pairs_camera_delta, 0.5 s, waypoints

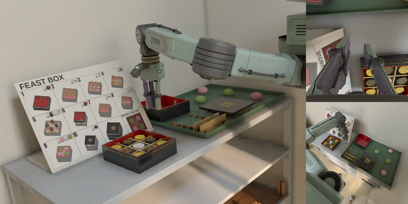R 6 6 1215, 9 96 27, 64 15 -75, 24. Base. Camera 458, -10 -96 -28

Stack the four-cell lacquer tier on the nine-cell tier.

position x=+50 y=-28 z=+112 rotation rx=+0.0 ry=+1.7 rz=+0.1
